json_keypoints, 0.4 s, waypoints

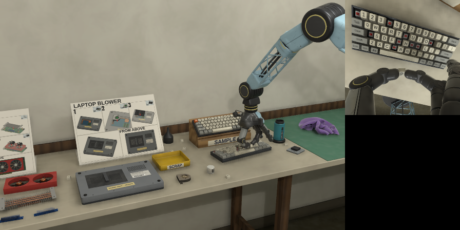R 721 -439 65, -3 -5 -100, -53 -84 6, 11, tips 0 -20 158, 30 114 166, 0 15 160, -30 114 166. Base. Camera 534 1180 744, 32 -90 -31, -94 -33 -2
{"arm": {"points": [724.8, -433.0, 184.4, 729.7, -425.7, 63.8, 713.2, -451.8, 65.5], "thumb": [0.0, -19.7, 158.1], "index": [30.3, 113.6, 165.7], "middle": [0.0, 14.6, 160.1], "ring": [-30.3, 114.0, 165.8]}, "base": [0.0, 0.0, 0.000]}

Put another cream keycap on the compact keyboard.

{"arm": {"points": [736.0, -516.7, 176.9, 739.1, -514.4, 56.6, 726.0, -529.5, 57.6], "thumb": [0.0, -18.6, 157.4], "index": [30.3, 113.7, 165.6], "middle": [0.0, 12.6, 159.2], "ring": [-30.3, 114.3, 165.5]}}
